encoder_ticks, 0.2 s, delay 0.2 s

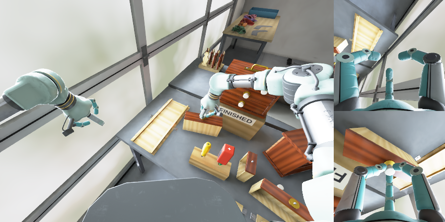R joints 93 32 -124 72 122 -64 -19, 597 -256 927, 6 6 -100, 31 95 8, 17, tips 0 -15 145, 14 9 145, -15 9 145. L joints 68 59 -62 119 108 -106 25, 486 270 1066, 28 -14 -95, -40 88 -25, 43, tips 0 30 132, 26 -14 132, -25 -15 132. Torso joints 474. Base. Head -4 47. Camera 107 -5 1509, 68 -5 -73, -7 -100 0
3103,2416,639,2872,3433,1315,1832,17,0,-15,145,14,9,145,-15,9,145,2817,2716,1347,3407,3281,846,2337,43,0,30,132,26,-14,132,-25,-15,132,474,0,0,2048,2003,2583

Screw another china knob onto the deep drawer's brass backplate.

3110,2414,626,2884,3424,1327,1936,0,0,-9,141,4,4,139,-5,3,139,2815,2716,1347,3408,3280,847,2337,43,0,30,132,26,-14,132,-25,-15,132,474,0,0,2048,2002,2583
